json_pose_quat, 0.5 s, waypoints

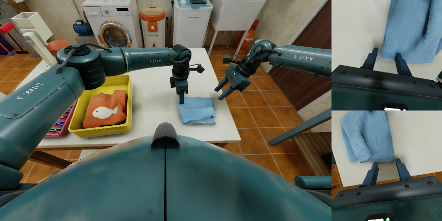R 490 -246 936, -6 41 -91, 100 2 -6, 46. L 497 -75 900, -7 -11 -99, -100 -2 8, 46. Base. Head 0 55. Camera 101 0 1354, 57 0 -82, 0 -100 0
{"right": {"position": [0.490, -0.246, 0.936], "rotation": [0.172, -0.690, -0.692, -0.127], "gripper": 0.046}, "left": {"position": [0.497, -0.075, 0.900], "rotation": [0.065, 0.714, -0.697, 0.011], "gripper": 0.046}, "base": [0.000, 0.000, 0.000], "head": [-0.002, 0.960]}

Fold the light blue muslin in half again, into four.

{"left": {"position": [0.497, -0.076, 0.895]}, "base": [0.000, 0.000, -0.001], "head": [-0.003, 0.959]}
